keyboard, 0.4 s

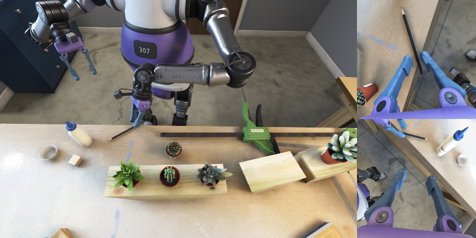R -355 449 510, 30 82 -49, -85 0 -53, 49. L -170 589 381, -30 87 -38, -51 20 84, 20. Camera 1516, 1 83 56, 100 -2 0

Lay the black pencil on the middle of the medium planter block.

L> d14 w9 k8 q5 l11
